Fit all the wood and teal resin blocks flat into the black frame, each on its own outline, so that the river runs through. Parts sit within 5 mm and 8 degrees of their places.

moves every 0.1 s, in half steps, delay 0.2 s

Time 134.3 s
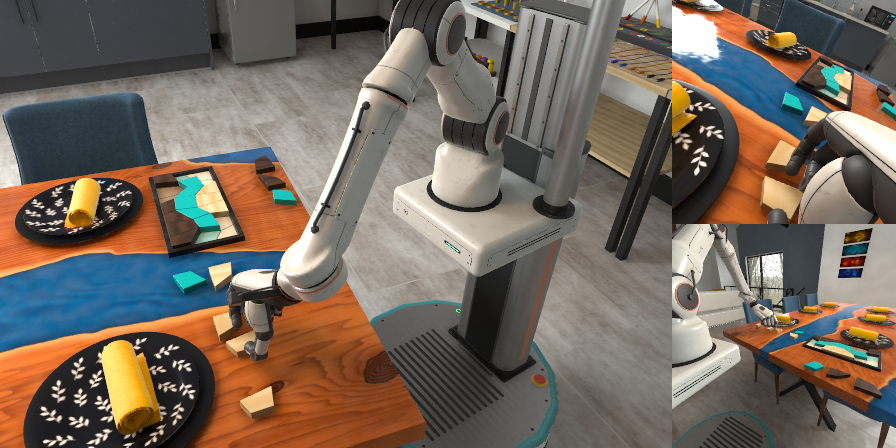C535 R458695431477597489453499589028t524532655i524601657m509562605r486558593l469555584e537562471

hold
hold
hold
R499498504
hold
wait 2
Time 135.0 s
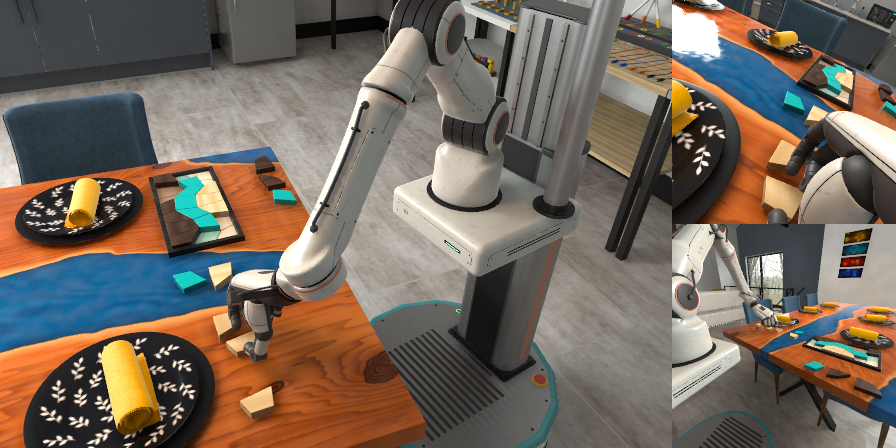C535 R458695432477597488453500588028t524532655i524601657m509562605r486558593l469555584e537562471

R500500502t500504500i500496500
R498504502
Ri500499499
R500504502t500505499i500497499m500500498r500500499l501500499
R502506502t500500499i500498499m499500500r500499500l501500500
R502510502t500502499i500495499m500500498r500500499l501500499
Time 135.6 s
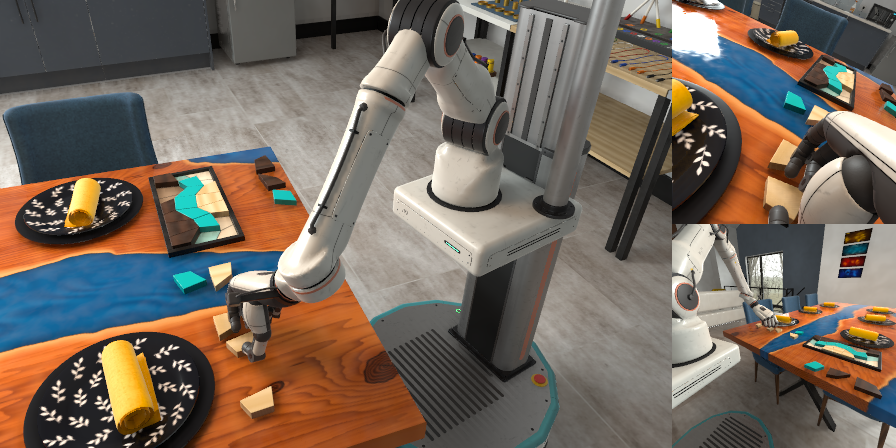C535 R457696431477597488453500588022t524537655i524598656m509562605r486558593l470555584e536562471

R502506502t500499500i500500501m500500501r500500501l500500501
R502502502i500501501r500500501
Rt500499501
hold
Rt500503500i500497500
Rt501506500i501495500
Ri501495500
